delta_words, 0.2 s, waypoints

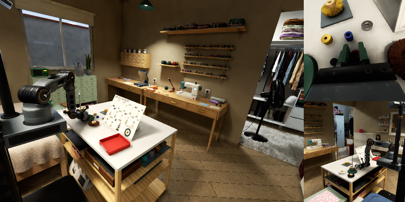R -549 623 1246, 66 41 63, 69 1 -72, 24. Base. Camera 1428, 3 31 95, 100 -8 0

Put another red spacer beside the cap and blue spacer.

R down 2 tipaway 0 open 20 B500500500
